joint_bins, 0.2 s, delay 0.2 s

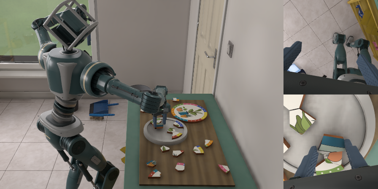R joints 63 85 -83 120 -102 74 140, 336 -386 71, 0 -1 -100, -97 25 0, 52. L joints 143 67 -106 114 -57 110 -129, 329 301 399, 0 -1 -100, 0 -100 1, 110. Torso joints 388. Base. Camera -791 -1342 1033, 63 62 -47, 70 -71 1

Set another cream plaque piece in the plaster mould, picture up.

128 128 128 128 128 128 128 103 128 128 128 128 128 128 128 255 128 128 128 128
